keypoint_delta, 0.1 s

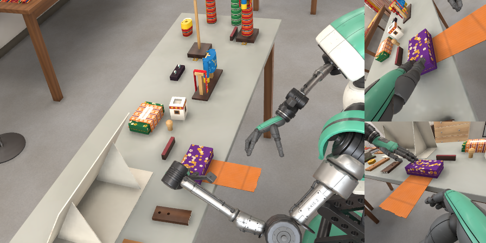R 170 1109 1139, -13 70 -70, -98 2 20, 96, tips 15 -10 124, 21 101 126, 4 104 125, -13 104 122, -28 102 104. L -114 1104 963, -8 100 -4, -4 -4 -100, 31, tips 56 -104 74, 27 -143 97, 4 -155 99, -18 -145 98, -40 -121 88. Base. Camera 1913, -7 63 77, 99 11 0

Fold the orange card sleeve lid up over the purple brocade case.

R505545482485496490488491501t501500500i500502500m500500500r500500500l500500500 L499505502502499509501500479t500500500i499500500m501509510r499500500l500499498 B500500500
